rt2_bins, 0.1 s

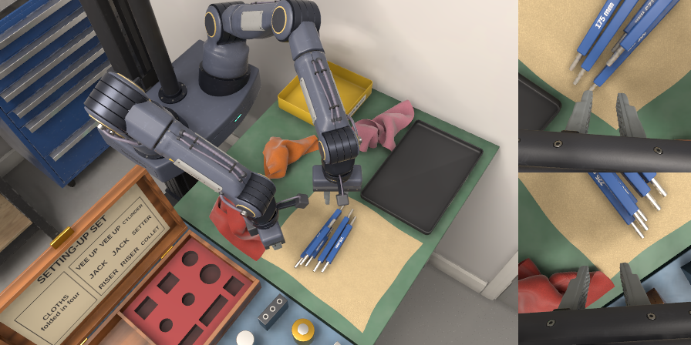R 532 -212 82, 4 11 -99, 82 -57 -3, 36. L 589 -36 69, 0 0 -100, -82 -58 0, 28. Camera 889 -548 1091, -41 38 -83, 78 62 -10

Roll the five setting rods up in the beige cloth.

0 127 130 127 127 129 116 171 125 129 128 128 128 141 189
